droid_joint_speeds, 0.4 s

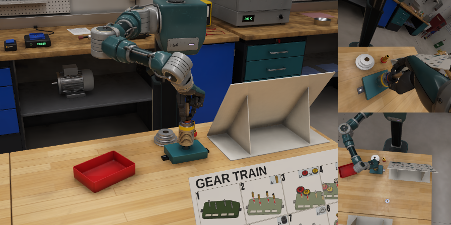R joints 89 31 -93 70 126 -93 -100, 541 -80 1014, 2 0 -100, -75 66 -1, 28, tips 15 25 124, 24 68 125, 6 69 125, -10 43 56, -22 42 51. Torso joints 736. Base. Camera 1737 -420 1583, -89 21 -41, 22 97 1

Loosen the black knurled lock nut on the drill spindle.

[0.23, -0.52, -0.46, -0.27, -0.26, -0.71, -1.79, 0.86, 0.000, 0.000, 0.000, 0.000, 0.000, 0.000, 0.000, 0.000, 0.000, 0.000, 0.000, 0.000, 0.000, 0.000, 0.000, 0.001, 0.000, 0.000, 0.000]
